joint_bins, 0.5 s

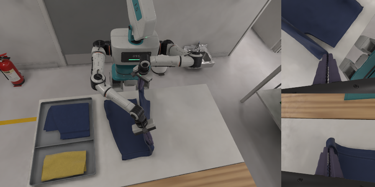R joints 94 6 -94 53 -87 58 -135, 682 46 156, 39 37 -84, 11 -93 -35, 4. L joints 117 19 -91 117 -65 85 49, 304 22 217, 3 -1 -100, -74 -67 -2, 4. Torso joints 348. Base. Camera 995 -176 1194, -54 16 -83, 13 99 11

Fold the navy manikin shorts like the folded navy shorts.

125 147 116 144 128 119 106 3 112 102 116 119 102 102 113 3 128 128 128 128
